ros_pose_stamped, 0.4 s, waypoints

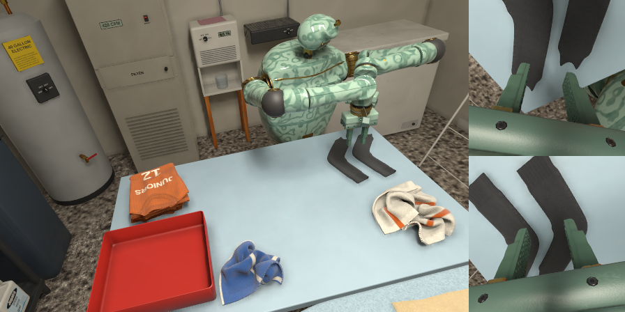R 499 -8 936, 1 0 -100, -26 -97 0, 40. L 372 107 930, 1 0 -100, -80 -61 -1, 40. Base. Camera 1209 -654 1584, -78 20 -60, 34 93 -12
right_pose: {position: {x: 0.4994, y: -0.0077, z: 0.9363}, orientation: {x: -0.991, y: 0.130, z: -0.003, w: 0.001}}
right_gripper: {position: 0.0403}
left_pose: {position: {x: 0.3717, y: 0.1067, z: 0.9304}, orientation: {x: -0.896, y: 0.444, z: -0.001, w: 0.003}}
left_gripper: {position: 0.0400}
base: {forward: 0.0000, left: 0.0000, turn_left: 0.000}

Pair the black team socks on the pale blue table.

right_pose: {position: {x: 0.4997, y: -0.0089, z: 0.9362}, orientation: {x: -0.991, y: 0.130, z: -0.003, w: 0.002}}
left_pose: {position: {x: 0.3719, y: 0.1055, z: 0.9304}, orientation: {x: -0.896, y: 0.444, z: -0.001, w: 0.004}}
base: {forward: -0.0001, left: 0.0169, turn_left: 0.020}
